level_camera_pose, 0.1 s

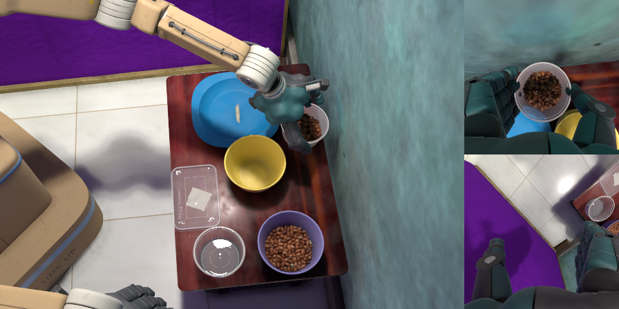R -199 993 127, -1 100 0, 63 0 77, 156, tips 0 -96 181, 43 93 184, 14 93 184, -14 93 184, -43 93 184. L 144 1203 689, 43 90 3, 0 3 -100, 98, tips 0 66 181, 43 -58 184, 14 -58 184, -14 -58 184, -43 -58 184. Camera 1582, -2 89 45, 100 2 0
R450748282499600500563500577156t500500500i500500500m500500500r500500500l500500500 L536801422543590503500503400098t500500500i500500500m500500500r500500500l500500500

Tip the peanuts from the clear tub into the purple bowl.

L535793419535594505492508401083t500494500i500502500m500503500r500503500l500502500
